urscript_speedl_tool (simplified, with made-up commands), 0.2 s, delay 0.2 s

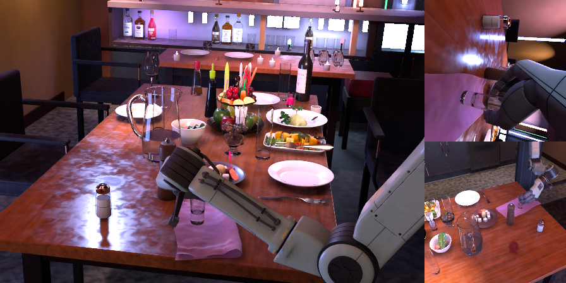R -20 552 1170, 53 60 61, -75 -2 67, 33, tips 20 29 148, 27 81 150, 6 82 150, -16 77 146. Camera 639, 1 34 94, 100 -4 0

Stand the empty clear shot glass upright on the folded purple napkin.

speedl(in_tool([0.003, 0.000, 0.003, 0.00, 0.00, 0.00]), a=5)
rq_move(213)
set_thumb([0.000, 0.000, 0.000])
set_index([0.000, 0.000, 0.000])
set_middle([0.000, 0.000, 0.000])
set_ring([0.000, 0.000, 0.000])
